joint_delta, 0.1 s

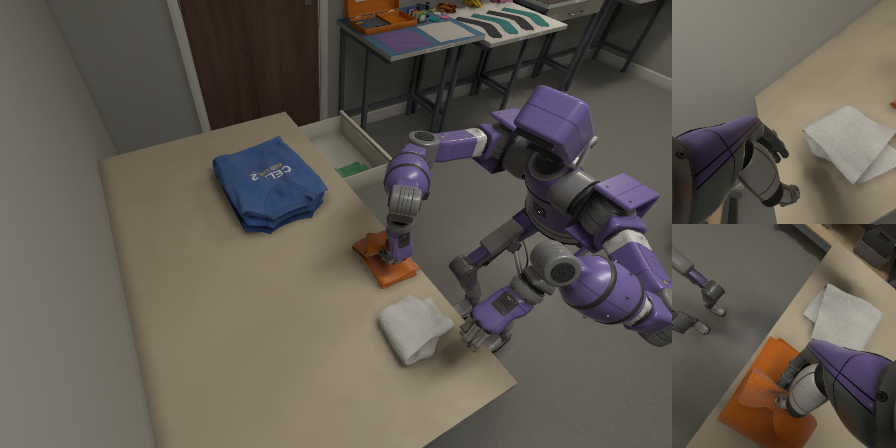R joints 137 10 -84 59 92 -102 -41, 604 -65 868, 0 -63 -78, 0 78 -63, 5, tips 15 40 123, 21 59 125, 4 60 125, -13 55 122. L joints 132 58 -68 100 72 -87 40, 604 267 932, 0 0 -100, -100 0 0, 42, tips 15 -18 124, 21 -75 126, 4 -76 125, -13 -76 122. Torso joints 219. Base. Camera 1080 469 1697, -34 -60 -73, -88 48 2

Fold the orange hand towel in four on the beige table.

R502472490478491491498495t502517493i499488495m500495498r500500500 L498503501504499505502501t500500500i500500500m500500500r500500500 B500500500
